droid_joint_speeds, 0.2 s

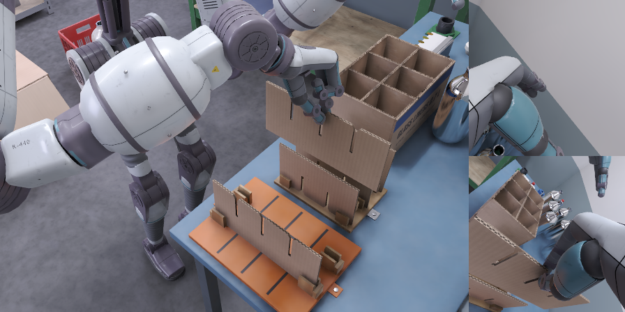R joints 59 35 -60 121 57 -62 -21, 555 70 1033, 35 10 -93, 3 99 12, 0, tips 21 48 152, 25 67 155, 9 55 79. L joints 22 -3 28 133 0 -67 63, 627 442 1160, 89 -21 -40, -26 -96 -9, 119, tips 21 13 152, 30 -130 154, 6 -130 154. Torso joints 551. Camera 930 -455 1603, -53 43 -74, 67 74 -5

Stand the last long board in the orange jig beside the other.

[-0.12, 0.46, 0.14, 0.07, 0.32, 0.22, -0.33, 1.00, 0.000, 0.000, 0.000, 0.000, 0.000, 0.000, 0.000, 0.000, 0.000, 0.00, 0.00, -0.01, 0.00, -0.01, 0.00, 0.00, 0.00, 0.000, 0.000, 0.000, 0.000, 0.000, 0.000, 0.000, 0.000, 0.000, 0.000]
